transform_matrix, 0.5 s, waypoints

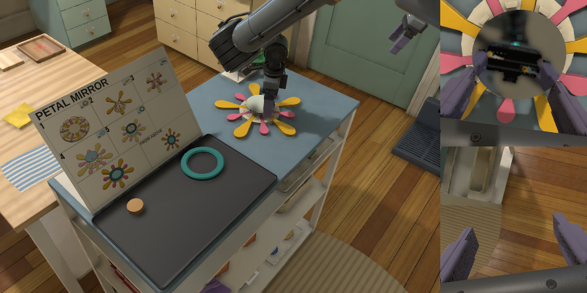R 404 -342 136, 22 29 -93, 74 -67 -3, 94. L 382 185 43, 0 -1 -100, 78 -63 1, 91. Base. Camera -431 747 813, 64 -30 -71, -42 -91 0
right matrix: 0.630 0.744 0.221 0.404 0.685 -0.667 0.293 -0.342 0.365 -0.033 -0.930 0.136; gripper: 0.094
left matrix: 0.627 0.779 -0.002 0.382 0.779 -0.627 -0.011 0.185 -0.010 0.005 -1.000 0.043; gripper: 0.091
base: 0.000 0.000 0.000

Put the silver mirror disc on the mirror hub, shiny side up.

left matrix: 0.625 0.780 -0.041 0.383 0.778 -0.626 -0.060 0.185 -0.073 0.005 -0.997 0.029; gripper: 0.085
